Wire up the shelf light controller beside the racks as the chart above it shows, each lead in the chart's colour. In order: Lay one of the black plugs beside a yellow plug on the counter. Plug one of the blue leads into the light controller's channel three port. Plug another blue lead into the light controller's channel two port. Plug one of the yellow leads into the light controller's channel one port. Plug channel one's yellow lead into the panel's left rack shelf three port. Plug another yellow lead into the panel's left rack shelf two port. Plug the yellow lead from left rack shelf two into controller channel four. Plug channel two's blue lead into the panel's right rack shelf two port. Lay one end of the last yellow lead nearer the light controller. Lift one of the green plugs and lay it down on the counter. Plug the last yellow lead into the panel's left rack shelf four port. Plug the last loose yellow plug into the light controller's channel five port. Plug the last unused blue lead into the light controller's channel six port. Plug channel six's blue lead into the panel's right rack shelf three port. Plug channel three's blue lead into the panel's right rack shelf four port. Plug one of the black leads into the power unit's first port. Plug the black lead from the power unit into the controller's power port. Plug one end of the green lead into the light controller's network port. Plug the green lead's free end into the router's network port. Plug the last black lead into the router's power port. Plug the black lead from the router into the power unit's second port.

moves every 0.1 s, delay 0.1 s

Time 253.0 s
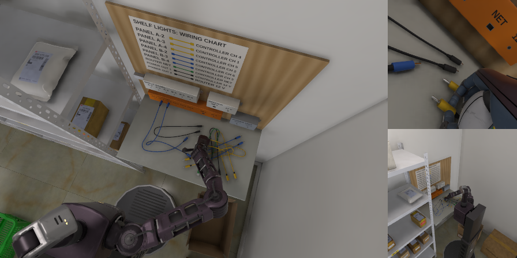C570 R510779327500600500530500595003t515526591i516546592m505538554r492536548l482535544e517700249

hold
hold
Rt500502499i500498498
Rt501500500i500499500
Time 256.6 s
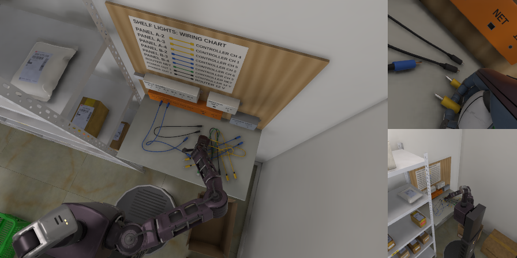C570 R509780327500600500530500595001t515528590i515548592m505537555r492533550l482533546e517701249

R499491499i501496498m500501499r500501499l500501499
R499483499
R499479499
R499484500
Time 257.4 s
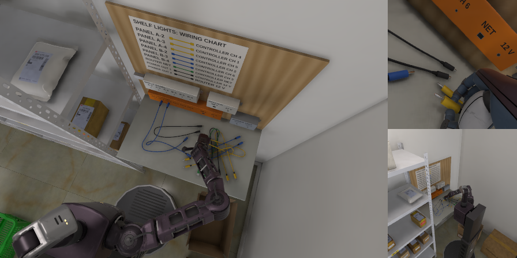C570 R510773327500600500530500595002t514529590i516548592m505538554r491535548l482535544e518697247

hold
hold
hold
hold
hold
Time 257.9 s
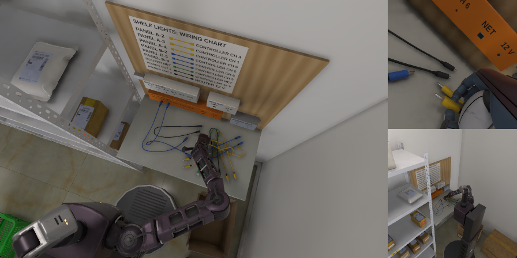C570 R510773327500600500530500595002t514529590i516548592m505538554r491535548l482535544e518697247

hold
R498498500
R494491501504500502500
R490482502507502504500
R494469503508508507500
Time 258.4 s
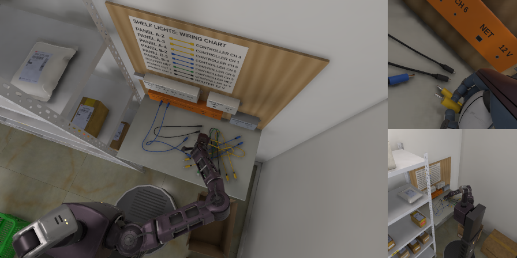C570 R508771328498600503530497595002t514529590i516548592m505538554r491535548l482535544e518697247

R501457505507514509500e504487489
R508452506506518510500e504483489
R513454505506518511500e504485489
R518456503507518511500e503488486
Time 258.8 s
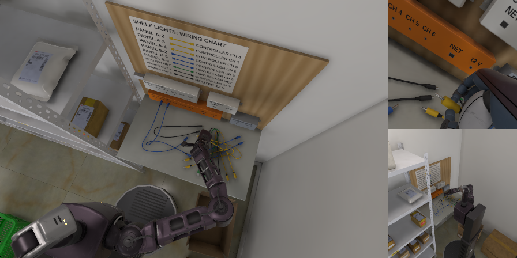C570 R509755330488598514549493587002t514529590i516548592m505538554r491535548l482535544e520693242

R522457501508518511500
R525456499509517510500
R527455497510517510500
R525454495512515511500
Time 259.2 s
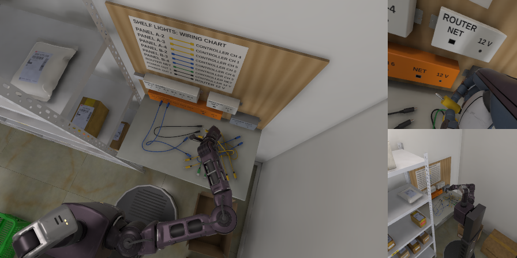C570 R519738331479593530569493572002t514529590i516548592m505538554r491535548l482535544e521689235

R523452494513514511500
R519450494513513511500
R516448495514512512500
R512448496513512511500
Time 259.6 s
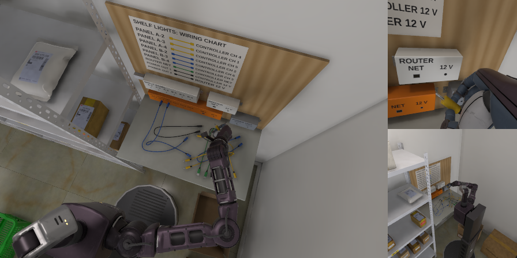C570 R528718329473582550583493555002t514529590i516548592m505538554r491535548l482535544e522687227

R509448496511511510500e499489491
R505447497510511509500
R504445497511511509500
R504447496511511509500
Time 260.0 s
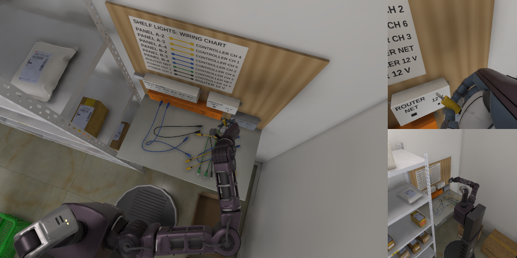C570 R531696328472569567591497541002t514529590i516548592m505538554r491535548l482535544e522683223

R504447496511511510500
R504448495511511510500t502504499r500501500
R503446495512511510500
R503447495513510510500
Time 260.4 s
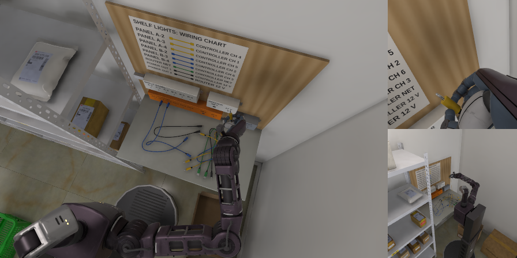C570 R534675327475554581596505527002t515529590i516548592m505538554r491535548l482535544e521680223

R503446495514510510500
R504447494514510511500e497484503
R503447493514510511500e497484504
R503447493515509512500e496484505
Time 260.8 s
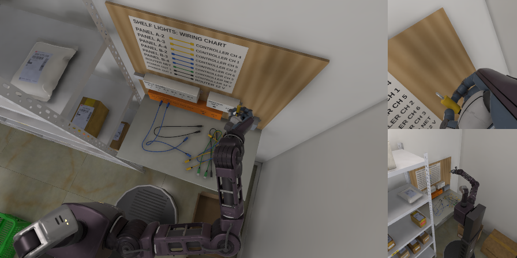C570 R536654325480534592598515515002t515529591i516548592m505538554r491536548l482535544e521675225

R503448493515508512500
R503448493516508512500
R502448492517508512500
R502449492517507513500
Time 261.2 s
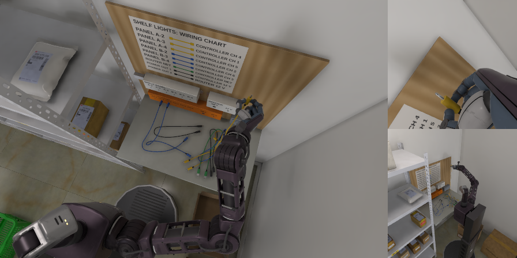C570 R538632322488510599595529509002t515529591i516548592m505538554r491536548l482535544e519668228

R502450492517506513500
R502457494515504511500
R501467496512503508500
R500481498507502505500
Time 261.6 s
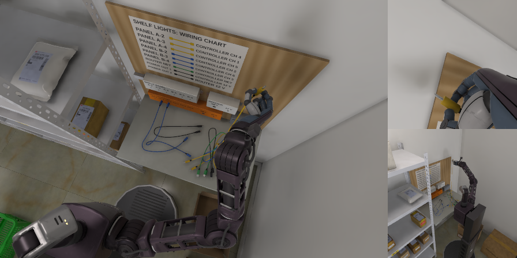C570 R539613320495488599590542510002t515529591i516548592m505538554r491536548l482535544e516662232

hold
hold
hold
hold
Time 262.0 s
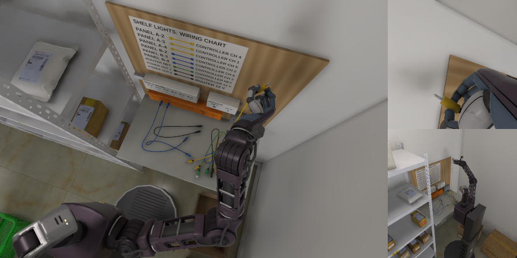C570 R540610319497483598589545511002t515529591i516548592m505538554r491536548l482535544e515661234

R498499499
hold
hold
hold
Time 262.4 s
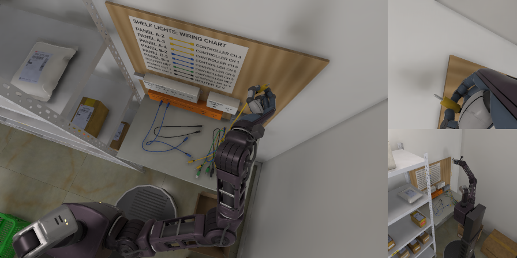C570 R540610319497483599589544511002t515529591i516548592m505538554r491536548l482535544e515661233

hold
hold
hold
hold
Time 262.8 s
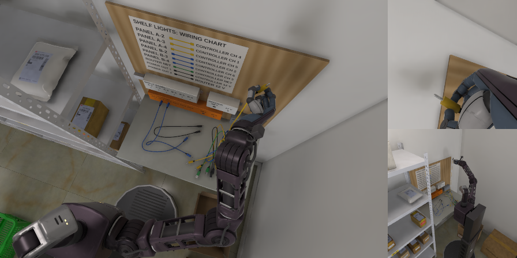C570 R540610319497483599589544511002t515529591i516548592m505538554r491536548l482535544e515661233

hold
hold
hold
hold
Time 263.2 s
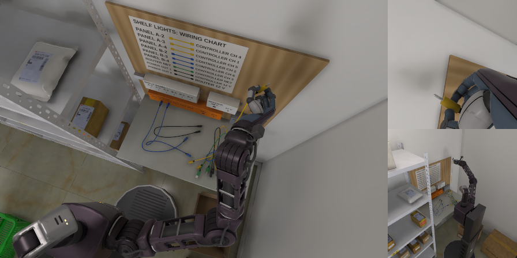C570 R540610319497483599589544511002t515529591i516548592m505538554r491536548l482535544e515661233

hold
hold
hold
hold
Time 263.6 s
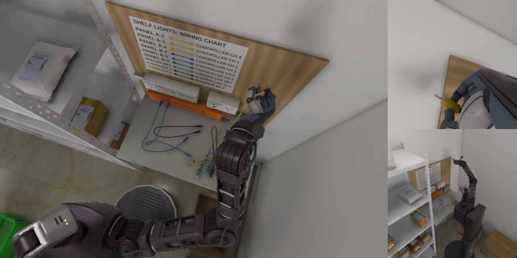C570 R540610319497483599589544511002t515529591i516548592m505538554r491536548l482535544e515661233

hold
hold
hold
hold
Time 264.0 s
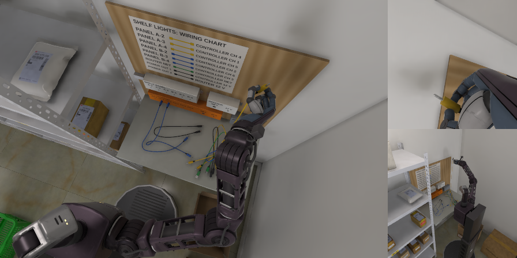C570 R540610319497483599589544511002t515529591i516548592m505538554r491536548l482535544e515661233

hold
hold
hold
hold
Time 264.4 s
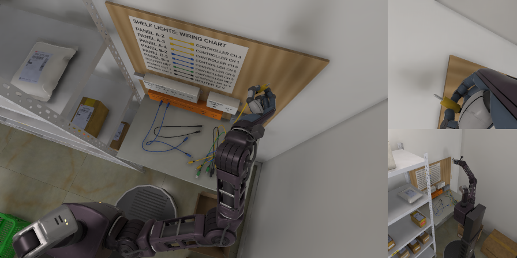C570 R540610319497483599589544511002t515529591i516548592m505538554r491536548l482535544e515661233

hold
hold
hold
hold
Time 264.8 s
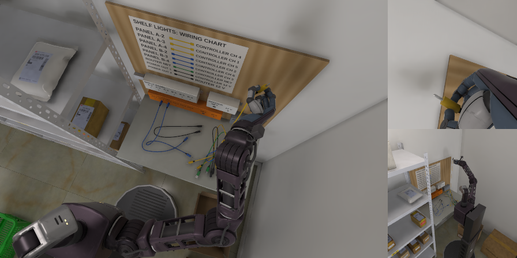C570 R540610319497483599589544511002t515529591i516548592m505538554r491536548l482535544e515661233

hold
hold
hold
hold
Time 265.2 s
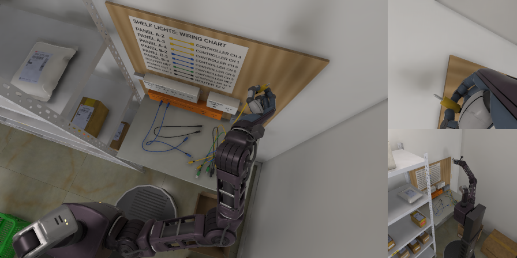C570 R540610319497483599589544511002t515529591i516548592m505538554r491536548l482535544e515661233

hold
hold
hold
hold
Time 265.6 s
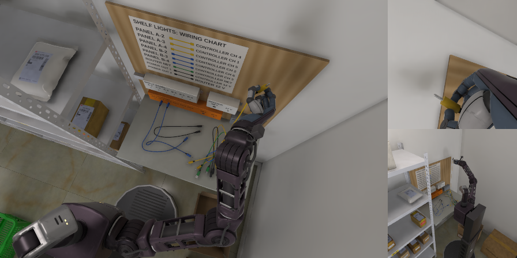C570 R540610319497483599589544511002t515529591i516548592m505538554r491536548l482535544e515661233

hold
hold
hold
hold
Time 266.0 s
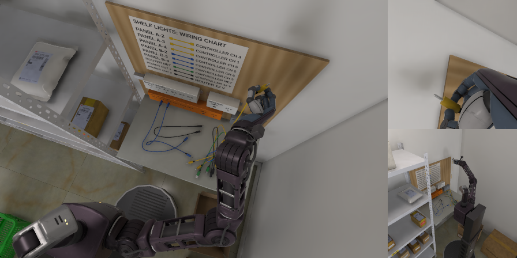C570 R540610319497483599589544511002t515529591i516548592m505538554r491536548l482535544e515661233

hold
R498509499499499499500e503504492
R498520498498498499500
R498534497496497499500
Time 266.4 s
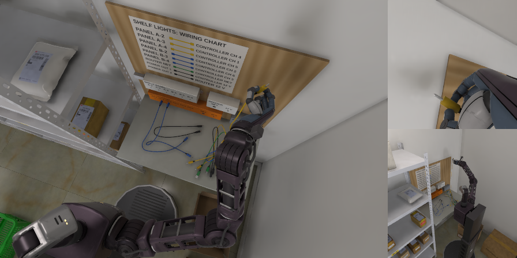C570 R540612319496484599589544511002t515529591i516548592m505538554r491536548l482535544e516661233

R497544496495496499500
R495549495494496499500
R492549492494495498500
R485545485494494496500
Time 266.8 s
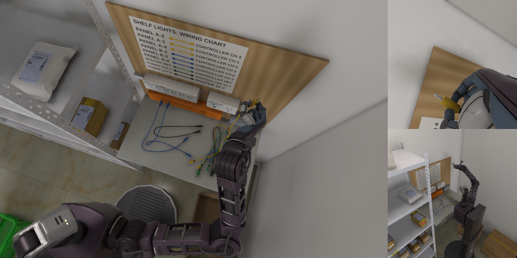C570 R539630317491490599589544512002t515529591i516548592m505538554r491536548l482535544e519670225

R478539479496494494500
R471530473497494492500
R467525470497494490500
R465521469497495489500
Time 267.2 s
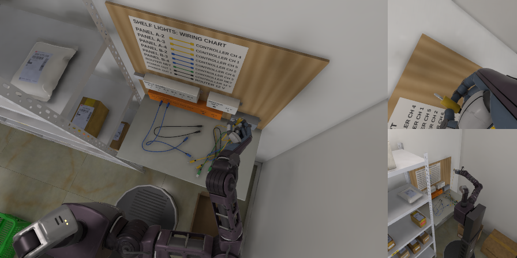C570 R529645309483497599592536517002t515529591i516548592m505538554r491536548l482535544e521680213

R466519470498496489500
R471516475498496490500
R478511482499497493500
R487506491499498496500
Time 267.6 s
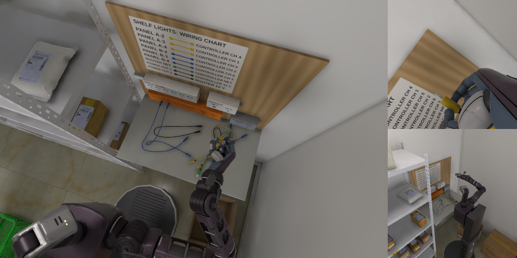C570 R517652298478502598595524521002t515529591i516548591m505538554r491536548l482535544e519687201

R494502497
hold
hold
hold
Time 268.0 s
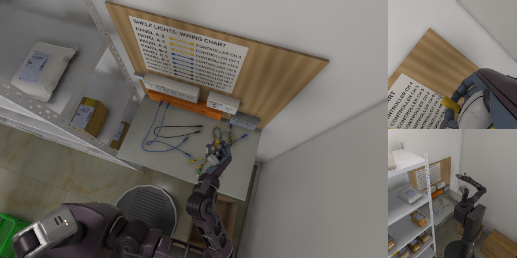C570 R515654296477503597595522522002t515529591i516548591m505538554r491536548l482535544e518689198

hold
R498499502
hold
hold
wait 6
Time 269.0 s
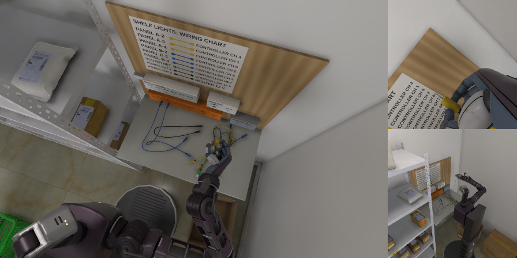C570 R515653296477503597595522522002t515529591i516548591m505538554r491536548l482535544e518688199

R492503492500494500500
R485506483500486500500
R479507475500480500500e489522472
R475505472500477500500e489523476
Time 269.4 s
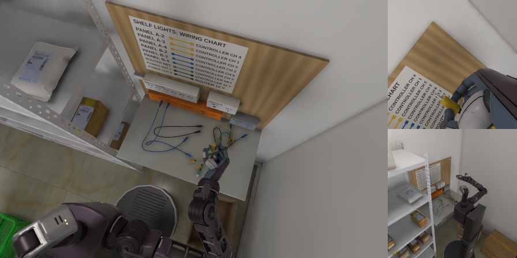C570 R511655292466503594592522533002t515529591i516548591m505538554r491536548l482535544e517691194

R471497475500475500500e492516483
R470487482500475499500e498506496
R470476490500474499500e505495509
R472469497500474500500e509484519
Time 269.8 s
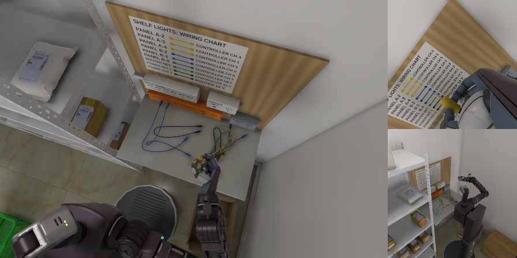C570 R499653282438503578577521560002t515529591i516548591m505538554r491536548l482535544e514697188

R475465502500475500500
R478468503500478500500
R485479502501486500500
hold
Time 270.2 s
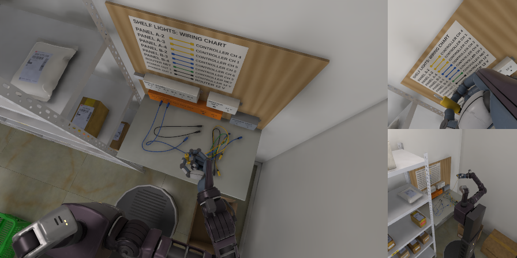C570 R490640282416503555554522581002t515529591i516548591m505538554r491536548l482535544e518689197

R498499500500499500500
hold
hold
hold
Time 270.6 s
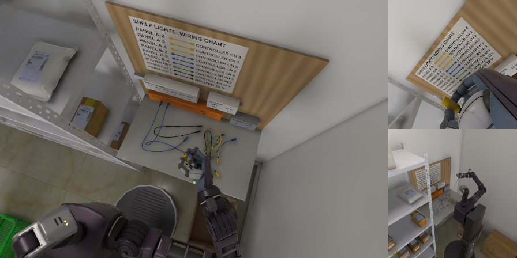C570 R489640282415503553552521583002t515529591i516548591m505538554r491536548l482535544e518687198

hold
hold
hold
hold
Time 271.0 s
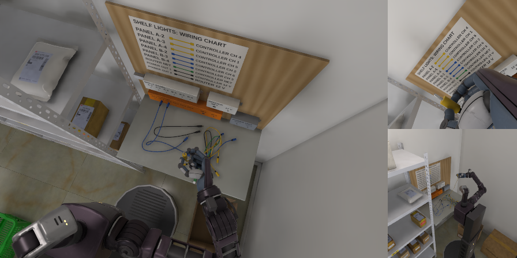C570 R489640282415503553552522583002t515529591i516548591m505538554r491536548l482535544e518687198

hold
hold
hold
hold
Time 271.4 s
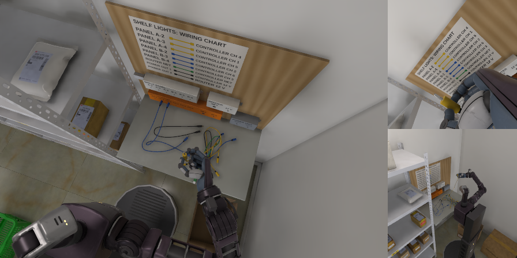C570 R489640282415503553552522583002t515529591i516548592m505538554r491536548l482535544e518687198

hold
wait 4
R505513500500498500500
R512527498500496500500
R519540496500494500500
